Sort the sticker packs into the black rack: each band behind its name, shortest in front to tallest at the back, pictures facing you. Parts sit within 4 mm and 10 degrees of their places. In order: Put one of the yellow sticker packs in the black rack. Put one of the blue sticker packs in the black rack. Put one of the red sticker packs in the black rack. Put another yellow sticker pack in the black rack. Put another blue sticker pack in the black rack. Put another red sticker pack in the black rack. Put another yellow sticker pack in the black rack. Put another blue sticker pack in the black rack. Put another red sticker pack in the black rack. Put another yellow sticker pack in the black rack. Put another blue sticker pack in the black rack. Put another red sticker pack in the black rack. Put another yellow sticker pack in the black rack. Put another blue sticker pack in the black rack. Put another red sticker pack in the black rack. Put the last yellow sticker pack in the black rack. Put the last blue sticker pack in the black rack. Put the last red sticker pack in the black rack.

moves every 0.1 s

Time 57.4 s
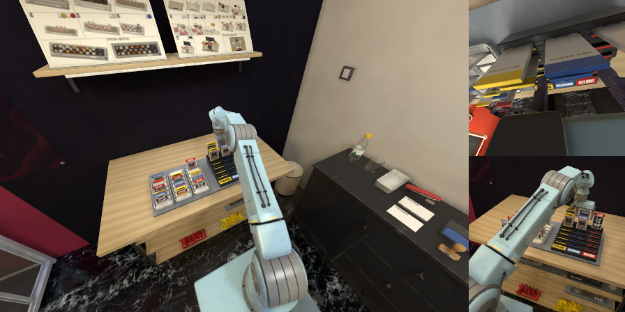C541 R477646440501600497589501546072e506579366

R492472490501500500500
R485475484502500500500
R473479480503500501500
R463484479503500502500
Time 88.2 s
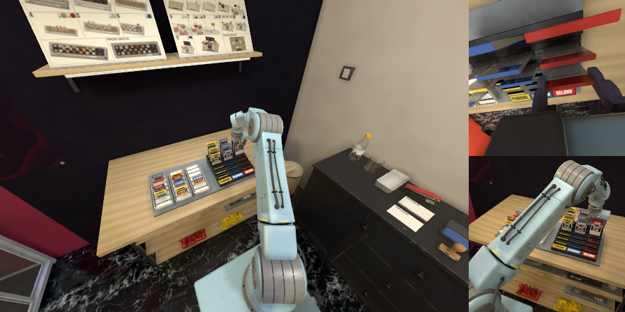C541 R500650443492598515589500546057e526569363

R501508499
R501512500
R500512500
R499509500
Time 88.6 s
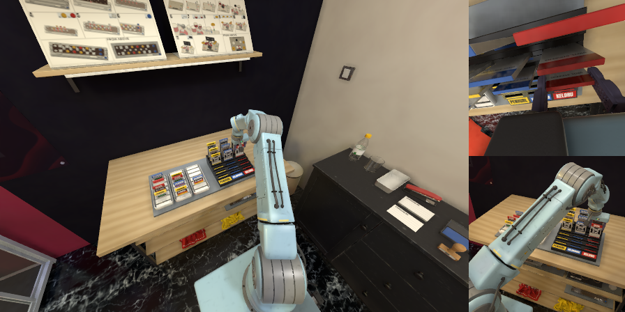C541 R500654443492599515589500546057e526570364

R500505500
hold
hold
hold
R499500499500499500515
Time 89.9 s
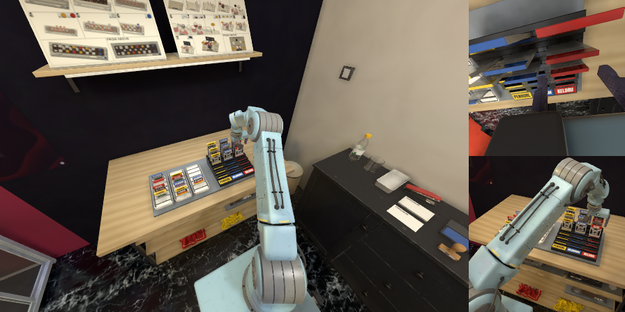C541 R499647442492598515588500547072e525566362

R482475484
R473481476e492478484
R467485470
R464489466
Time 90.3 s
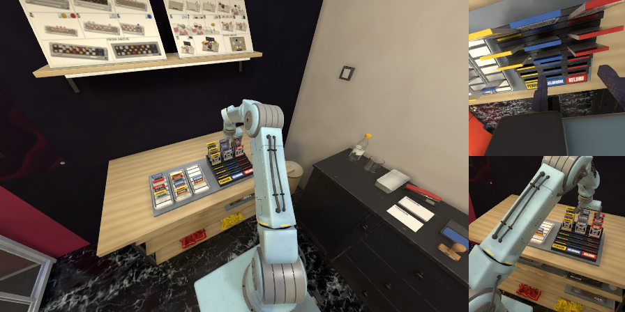C541 R488638432492598515588500547072e521556354

R461493465
R462497465
R463499465500501500500
R463500465
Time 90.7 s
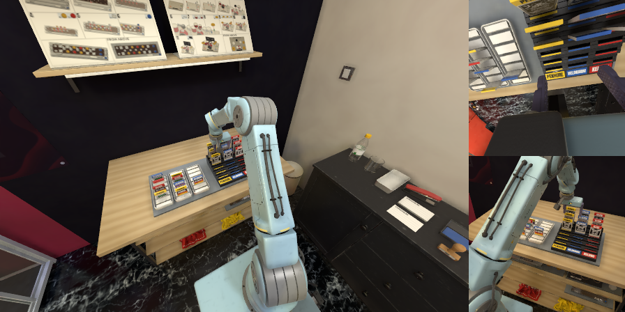C541 R471636416492598516589500546072e512548346

R461501465
R462503465
R462504464
R462506465
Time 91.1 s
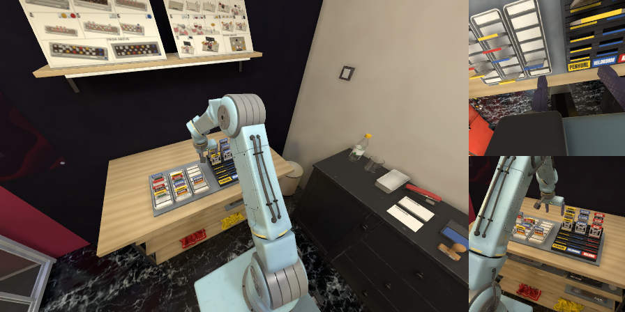C541 R454637400492598516589500546072e503544338

R462507466
R462510466
R462512465
R464516467
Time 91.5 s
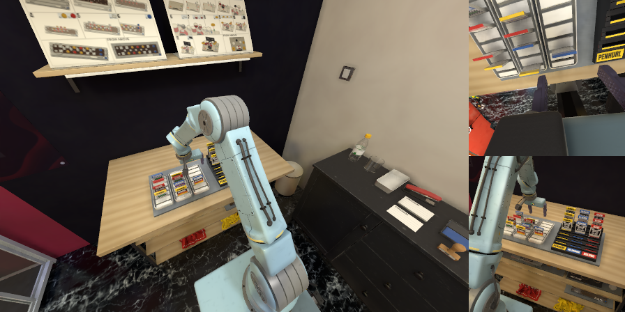C541 R440640387492598516589500546072e492544333

R465520468
R468525472500500499500e474512496
R473529476
R482532485
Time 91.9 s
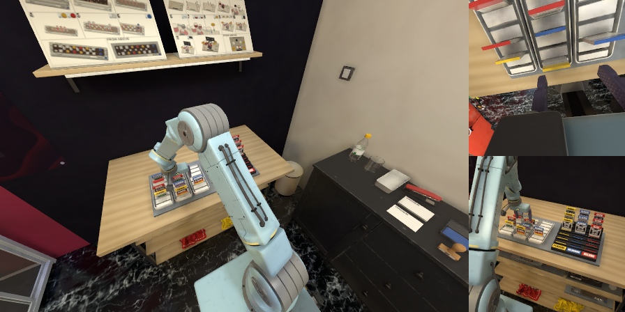C541 R424652372493599515589499546072e480549330

R491533491
R496532496
R499528499
R502519501
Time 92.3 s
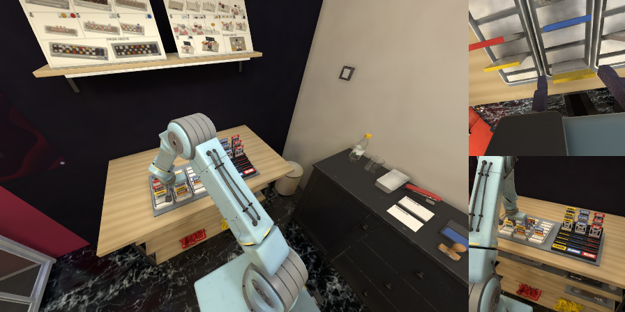C541 R421665370493599515589499546072e473556333

R503511502
R502505501
hold
hold
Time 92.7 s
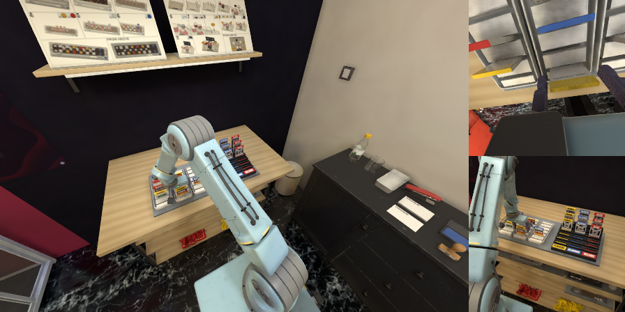C541 R422669370492599515589500546072e472557334

hold
hold
R502500501500500500484
R503500502
R503500501
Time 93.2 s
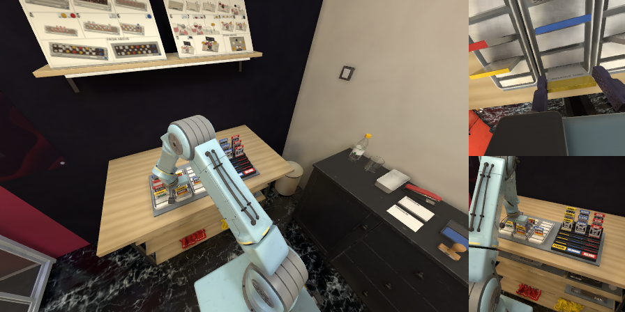C541 R423669371492599515589500546059e473557334

R501498500
R500493500500500500497
R500487501
R502478502
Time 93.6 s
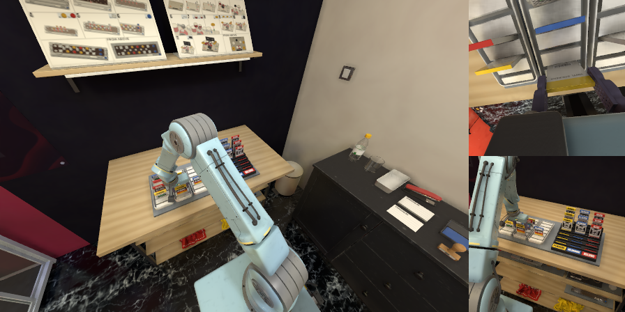C541 R423664371493599515589500546058e474556333

R505470504
R513467510
R521467518
R528470525
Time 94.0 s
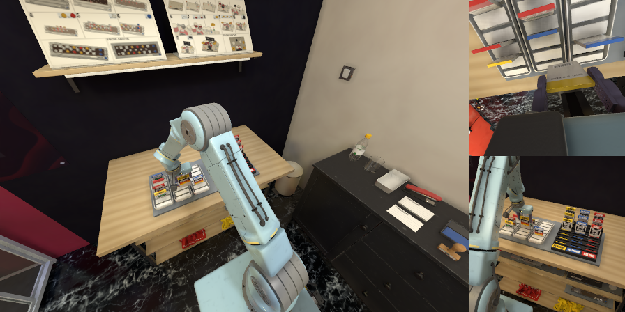C541 R430650377492598516589499546057e483548332

R533475529
R536480533
R537485536
R536491537
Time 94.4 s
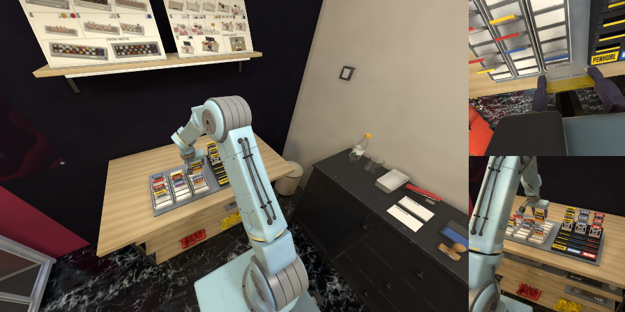C541 R446642392493599516589499546057e495545335

R536496538500500501500
R535503539
R535509539e521514524
R531516536e518518525
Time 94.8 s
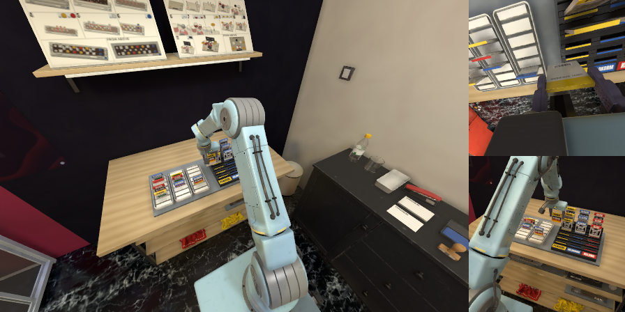C541 R461644409492598515589500546057e505549344

R526521532
R517523523
R509522513
R503517505
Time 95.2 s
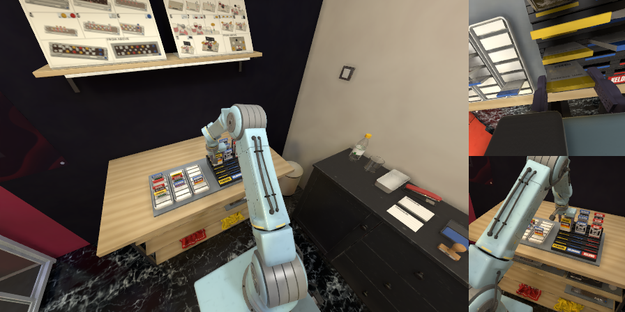C541 R467654417492598515589500546057e509557353

R501511502
R500505500
hold
hold
R500500500
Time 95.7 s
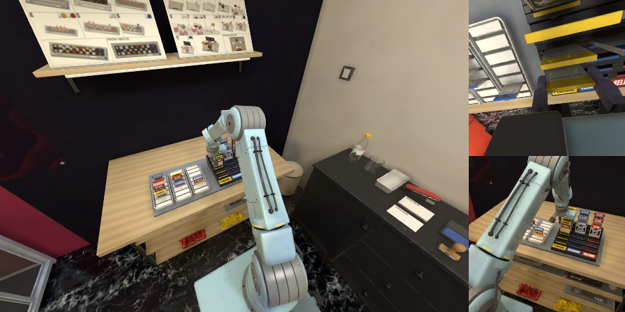C541 R467656418492598516589500546057e508558354

hold
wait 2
R500502500
R501505500
R501509500
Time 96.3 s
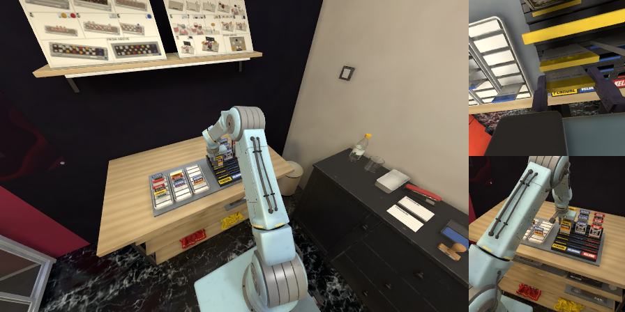C541 R468657418492598516589500546057e508559354

R500512500
R500512500
R500509500
R500505500
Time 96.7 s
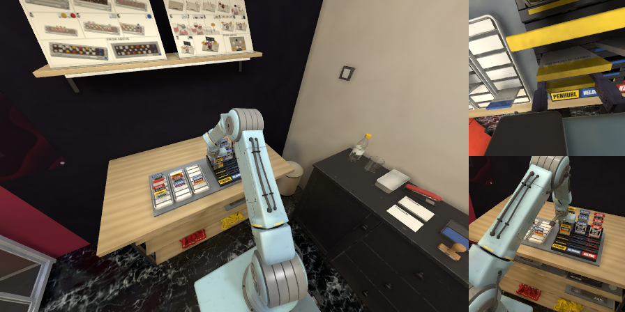C541 R468662418492598516589500546058e507561356

hold
hold
R499500500500500500515
R498500499
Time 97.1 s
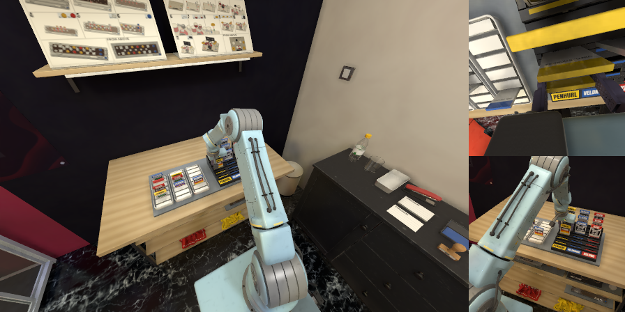C541 R467662418492598516589500546065e507561356

R497499499
R498497499
R499492499
R499486499
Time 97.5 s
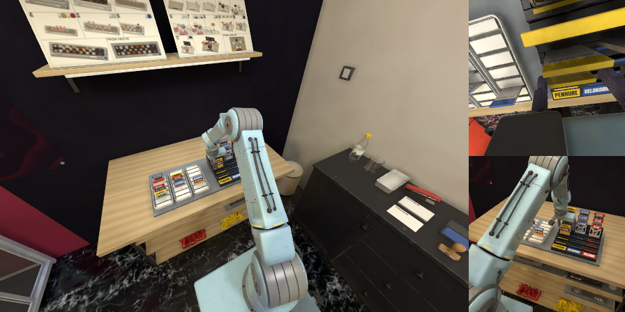C541 R467660417492598516589500546072e507560355

R499478498
R499472495
R495472487
R490477479
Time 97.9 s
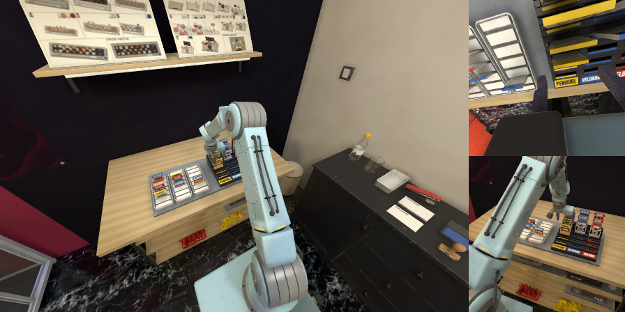C541 R465648413492598516589500546072e507554350

R481485470
R474492464
R467500464
R463508466499500499500
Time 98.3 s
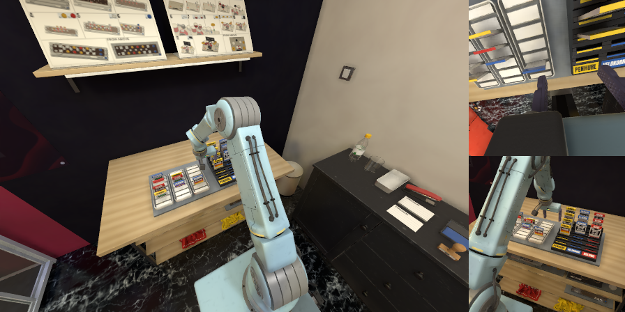C541 R453646398492598516589500546072e501547341

R463518471
R468524478
R478529486
R487531492
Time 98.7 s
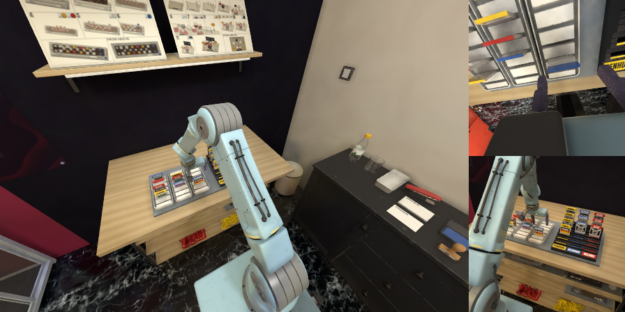C541 R441657389493599515589500546072e490551340

R494531497e488516510
R499528499e492515511
R502521501e495511508
R503513502e498507505
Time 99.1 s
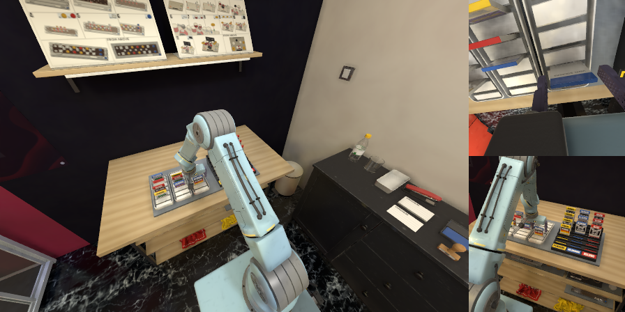C541 R440668389492599515589500546072e486557344

Re499503502
R501501500
hold
hold
hold
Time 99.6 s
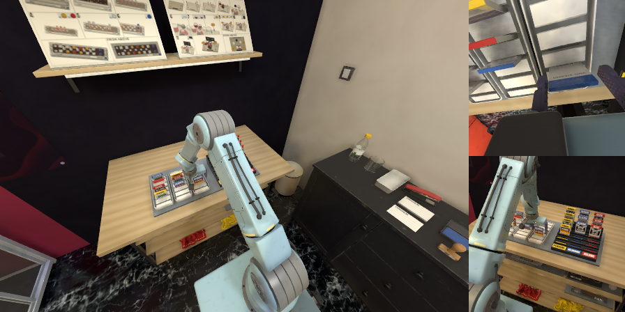C541 R441669389492599515589500546072e486558344

R501500501500500500484
R502500501
hold
R501499500
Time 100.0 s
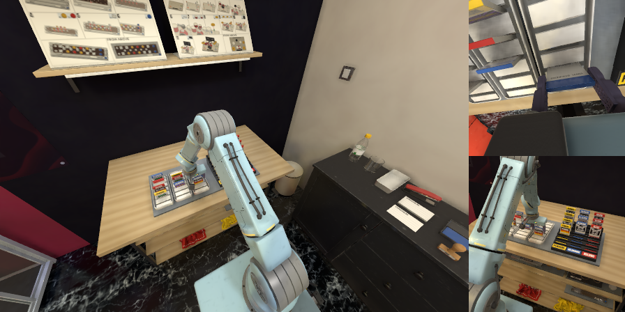C541 R441668389492599515589500546058e486558344

R500493500500500500497
R500486501
R502474501
R506463503
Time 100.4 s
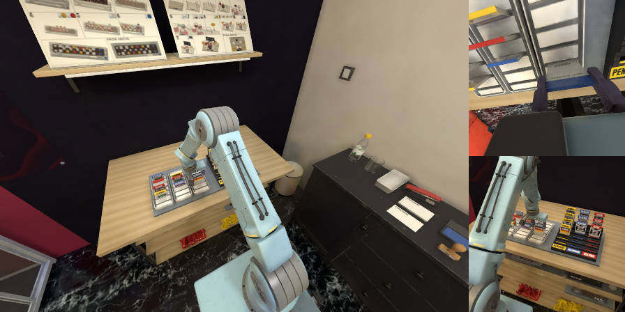C541 R442660390492599515589500546057e489554342

R515458507
R524460512
R532465518500500500500
R537471522
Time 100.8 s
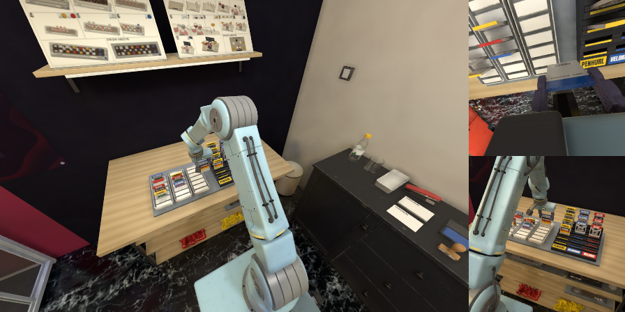C541 R454643396493599515589499546057e499546339

R541476525
R541482527e530497506
R541485531
R541489534
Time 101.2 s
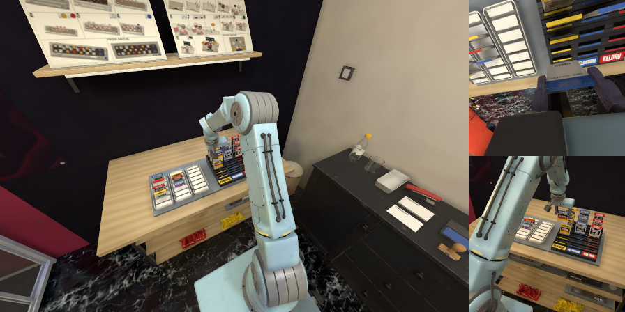C541 R472635409493599515589499546057e512544341

R536494533
R531499533
R523508529
R515517523
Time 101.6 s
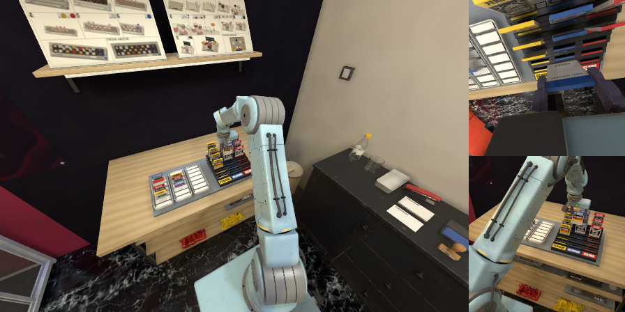C541 R483636421493599515589500546057e518549347

R509529516
R505537511501500500500
R502536506
R501530502
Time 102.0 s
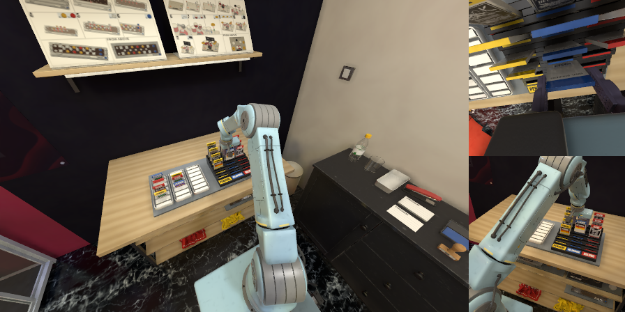C541 R486651427492598516589499546057e519557355

R500520501
R500512500
R500506500
hold
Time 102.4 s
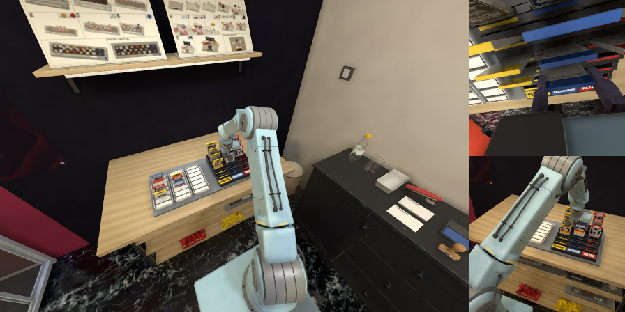C541 R486656427492598516589499546057e518560357

hold
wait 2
R500501500
R500504499
R500508499
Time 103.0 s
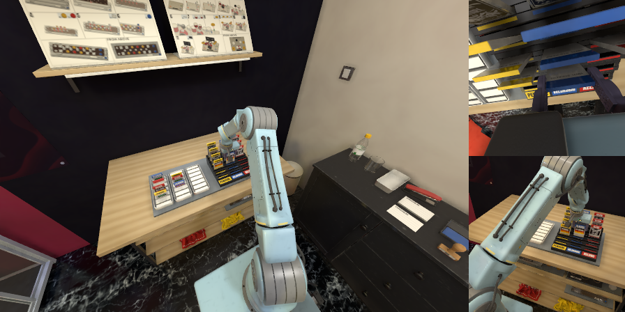C541 R486657427492598516589499546057e518561357

R500511500
R500512500
R500510500
R500505500
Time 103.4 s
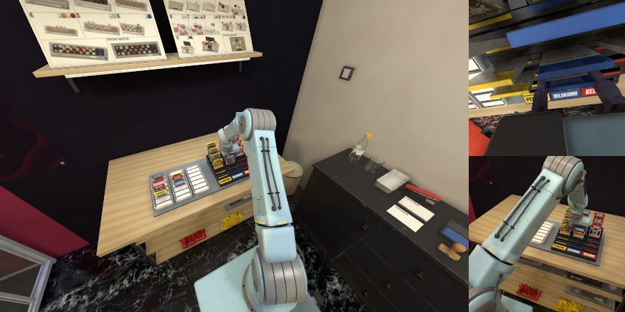C541 R486662427492598516589499546057e518563359

hold
hold
hold
R499500500500500500515
R498500499
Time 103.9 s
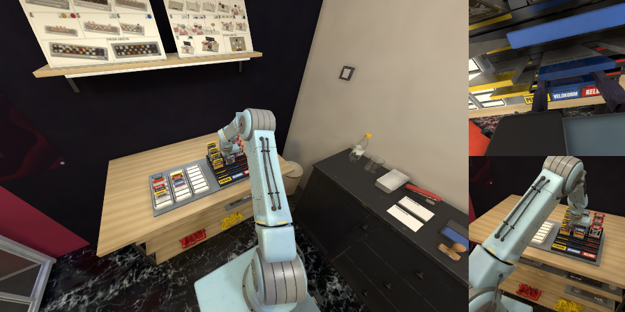C541 R485662427492598516589499546066e518563359

R498499499
R498497499
R498493499
R499487499
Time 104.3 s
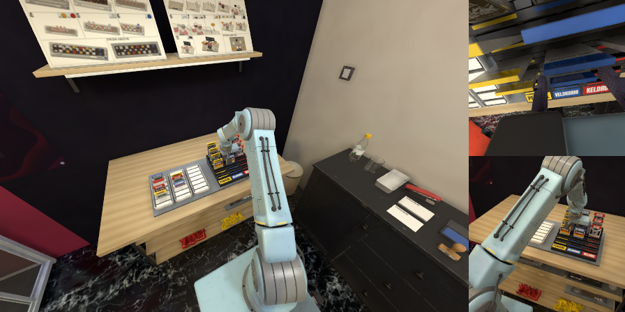C541 R485660426492598516589499546072e517562358

R498478499
R496472498
R488471494
R480474489
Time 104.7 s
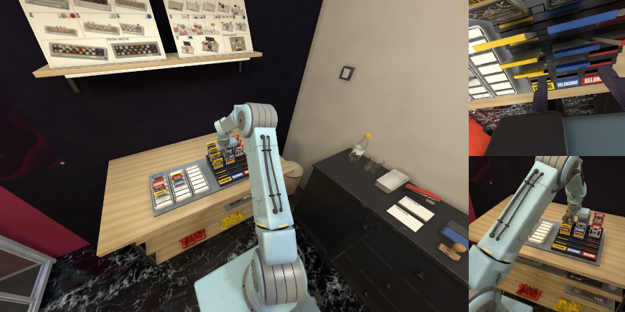C541 R481648424492598516589499546072e516556354

R469479482
R461482478e483488486
R456487476
R455490475
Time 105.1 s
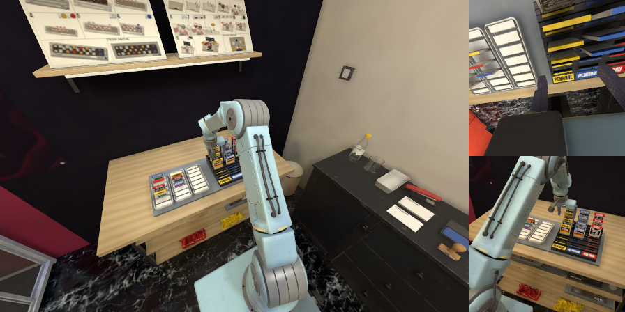C541 R464641414492598516589499546072e509551348

R455493475
R454495475
R454498475
R454500474
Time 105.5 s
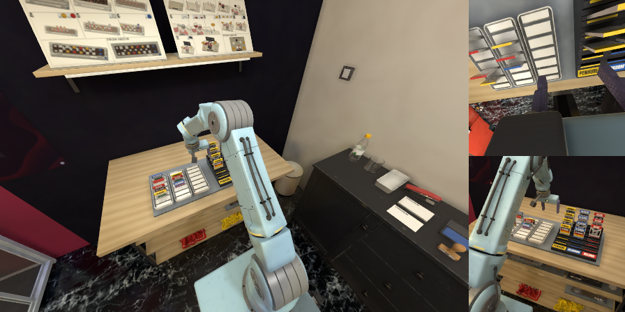C541 R444639403493598516589499546072e497550342

R455502474
R455503475
R455504475
R454506475
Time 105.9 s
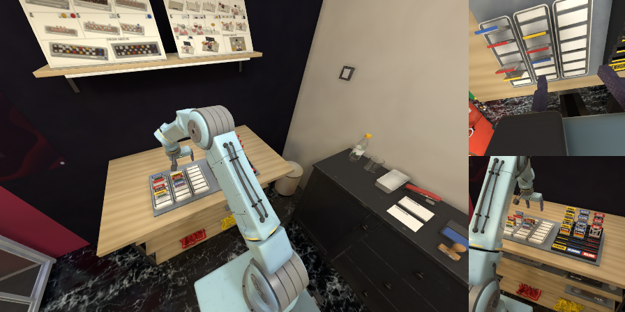C541 R424640391492598516589499546072e485552338

R455508476
R456511475
R456514475
R457518476
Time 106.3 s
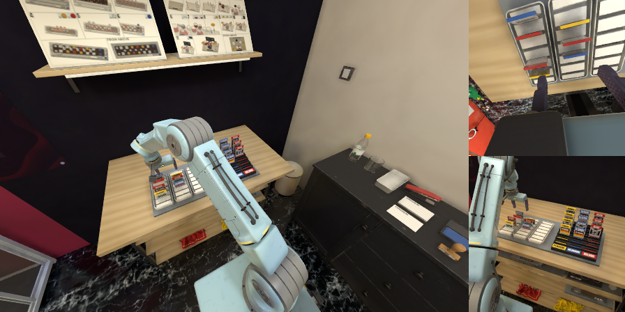C541 R404646380493598516589499546072e471558334

R462523479499501500500
R469526482e477524498
R479529488e483522501
R488530494e487518502
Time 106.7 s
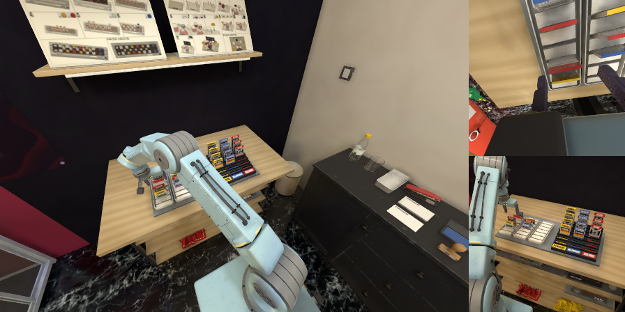C541 R393656374493599515589500546072e461568332

R495529497e491515503
R499527499
R502520501
R503512502
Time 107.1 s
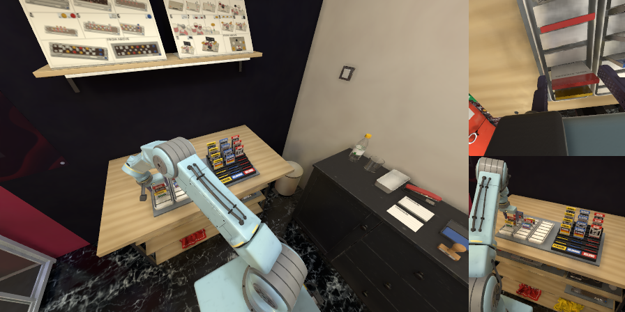C541 R392668373493599515589500546072e458574334

R502505501
hold
hold
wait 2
R502500501500500500484
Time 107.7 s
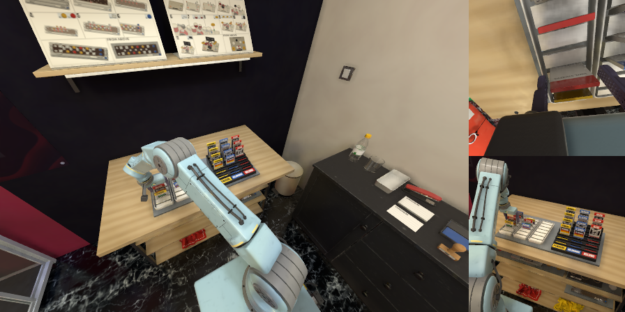C541 R392669374493599515589500545072e458575334

R504500502
hold
R501499501
R500493500500500500497
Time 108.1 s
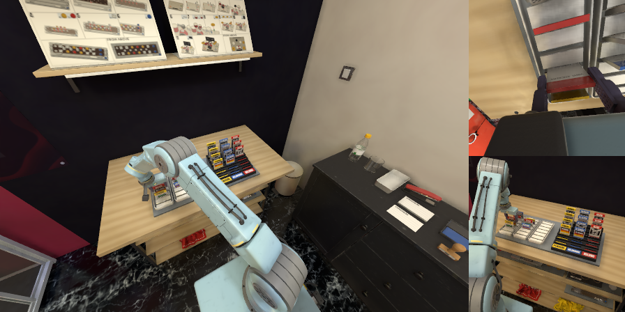C541 R393669374493599515589500545058e458574335

R500486500
R502478500
R506471502
R516469506
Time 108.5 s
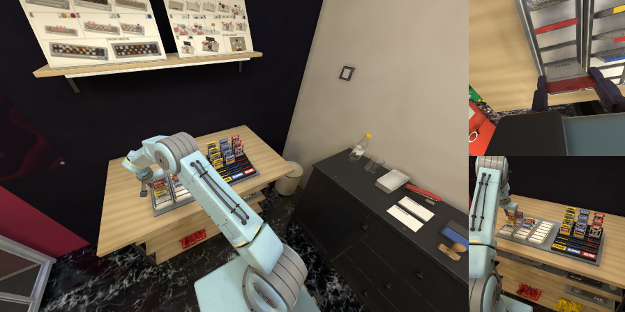C541 R395659374492599515589500545057e461569333

R526473509
R537477512
R545478514
R549482515
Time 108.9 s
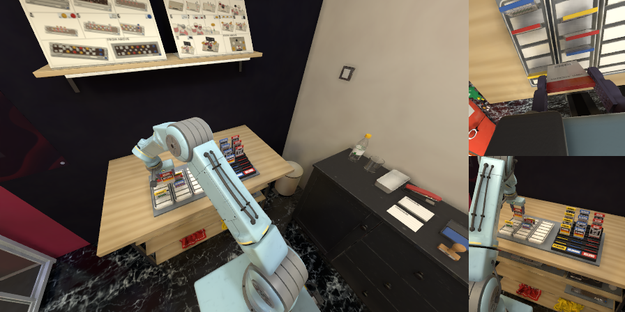C541 R410649380492599515589500545057e473557334

R550486516
R550488516
R550489517
R550491517
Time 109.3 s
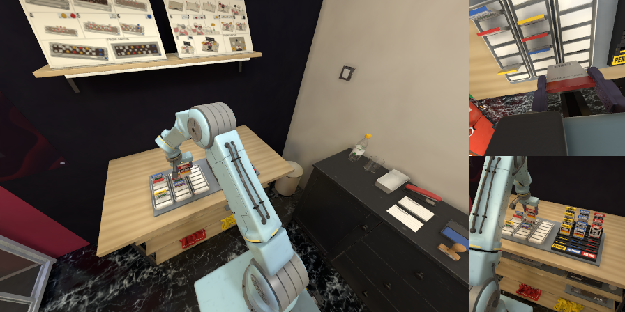C541 R431643387492599515589500546057e488548335

R550492518e535488505
R550493519501499500500
R551495520
R550496520500500500500
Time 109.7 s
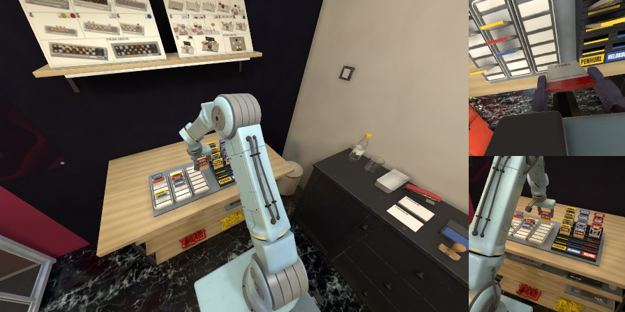C541 R451640394492598516589500546057e502543337

R549497521
R548497522
R548498523
R548500525
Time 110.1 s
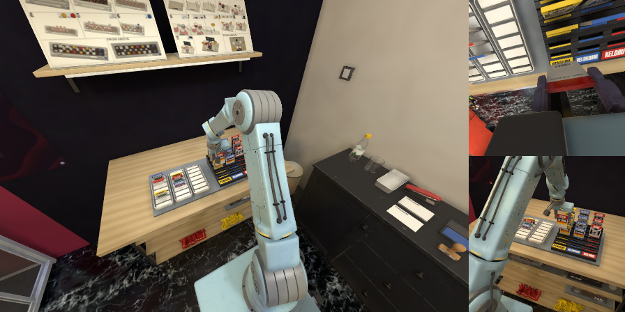C541 R475639405492598516589500546057e515542339

R546503527
R544505529
R542507531
R538510535
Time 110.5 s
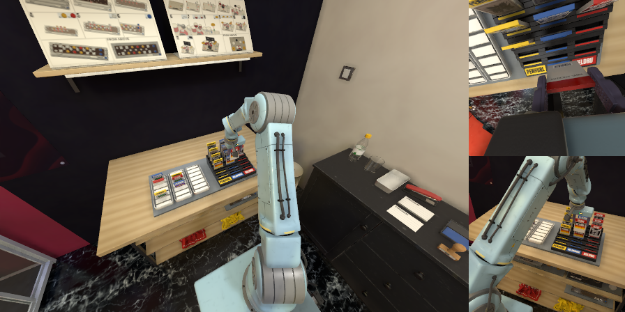C541 R495641418492598516589500546057e525547346

R532514536
R521518535
R511521531
R501523522
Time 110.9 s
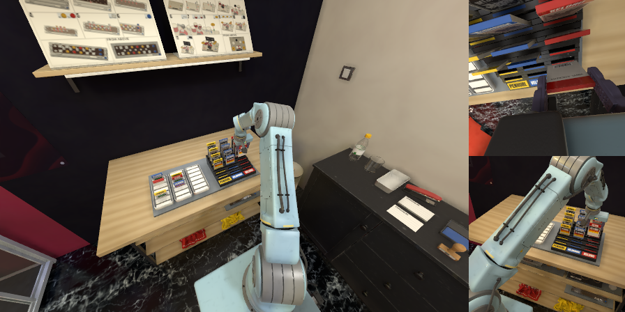C541 R504647431492598515589500546057e529559356

R497522514
R498516506
R500511501e503507505
R500506500
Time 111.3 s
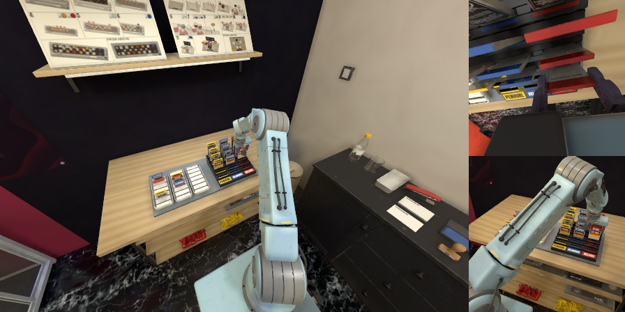C541 R504655437492598516589500546057e529565361

hold
hold
hold
hold
R499501499
